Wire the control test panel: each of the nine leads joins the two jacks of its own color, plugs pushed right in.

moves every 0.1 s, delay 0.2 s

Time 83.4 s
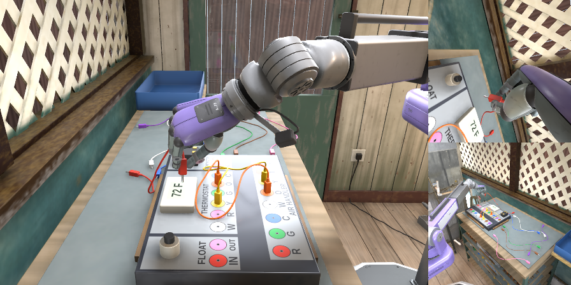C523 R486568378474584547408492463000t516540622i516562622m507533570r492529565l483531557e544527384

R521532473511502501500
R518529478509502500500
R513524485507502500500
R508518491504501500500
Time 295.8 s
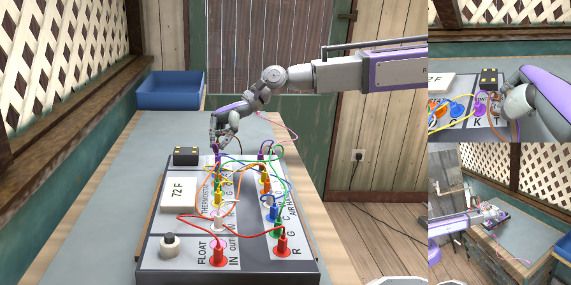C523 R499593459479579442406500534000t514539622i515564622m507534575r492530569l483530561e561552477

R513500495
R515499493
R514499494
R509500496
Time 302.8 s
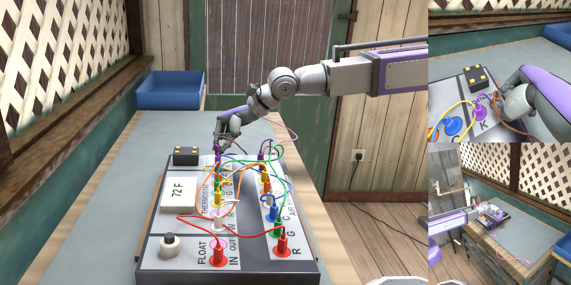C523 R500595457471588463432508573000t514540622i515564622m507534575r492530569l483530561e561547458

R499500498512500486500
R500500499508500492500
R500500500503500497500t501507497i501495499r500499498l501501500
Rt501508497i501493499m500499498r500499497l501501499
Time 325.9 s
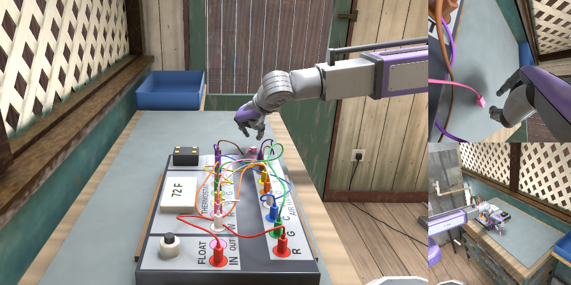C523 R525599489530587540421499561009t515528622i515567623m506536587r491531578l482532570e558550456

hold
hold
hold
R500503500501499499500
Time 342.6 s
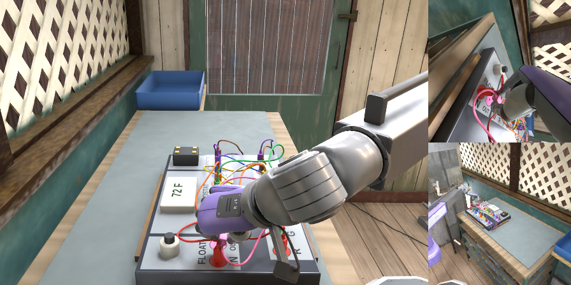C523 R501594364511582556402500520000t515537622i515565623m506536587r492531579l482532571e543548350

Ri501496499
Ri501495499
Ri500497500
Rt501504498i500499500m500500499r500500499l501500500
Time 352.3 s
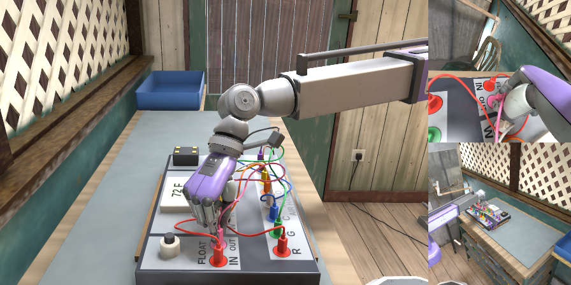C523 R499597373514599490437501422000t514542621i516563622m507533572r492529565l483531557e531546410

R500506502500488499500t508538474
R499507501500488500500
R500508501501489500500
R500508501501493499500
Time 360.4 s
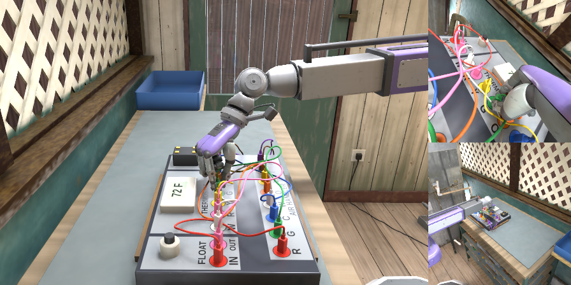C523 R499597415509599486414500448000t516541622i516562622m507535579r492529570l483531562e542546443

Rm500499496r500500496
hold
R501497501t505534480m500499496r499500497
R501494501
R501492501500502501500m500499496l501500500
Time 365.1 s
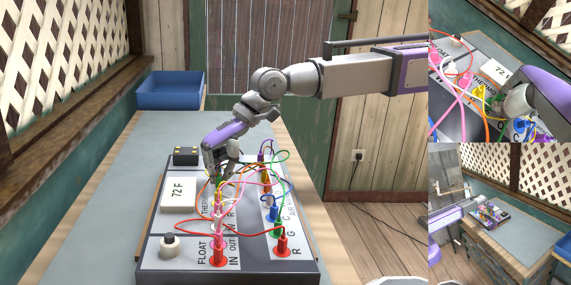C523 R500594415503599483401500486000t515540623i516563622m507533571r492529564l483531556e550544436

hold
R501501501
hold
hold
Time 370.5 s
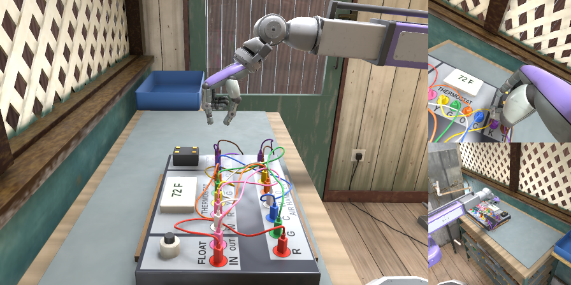C523 R499568438499597475400500505007t515529622i515566622m506537587r491531579l482533570e553522454

hold
hold
hold
hold
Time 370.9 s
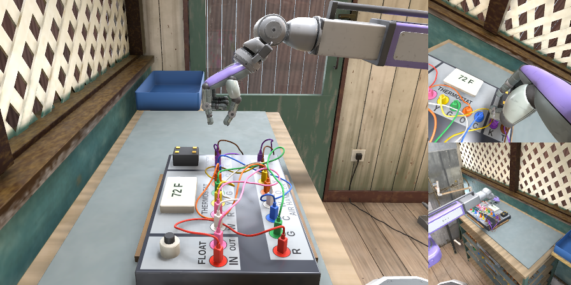C523 R499568438499597475400500505007t515529622i515566622m506537587r491531579l482533570e553523454

hold
hold
hold
hold
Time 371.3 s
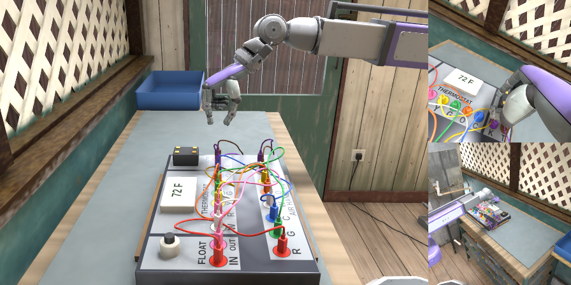C523 R499568438499597475400500505007t515529622i515566622m506537587r491531579l482533570e553523454

done
